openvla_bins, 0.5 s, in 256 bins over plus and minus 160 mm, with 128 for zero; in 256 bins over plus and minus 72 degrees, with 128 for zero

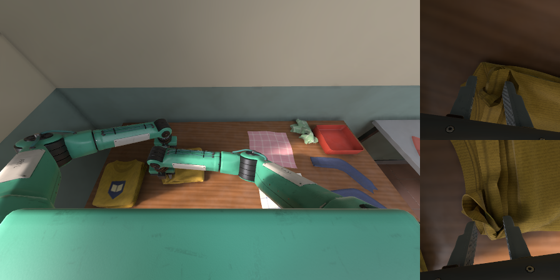R -230 190 741, -10 59 80, 99 -2 13, 34. L -242 67 829, -9 58 81, 99 -2 13, 34. Base. Head 0 54. Camera 1536, 0 -58 -81

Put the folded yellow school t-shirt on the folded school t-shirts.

99 123 116 127 112 139 79 98 123 115 126 112 139 86 128 128 128 128 128
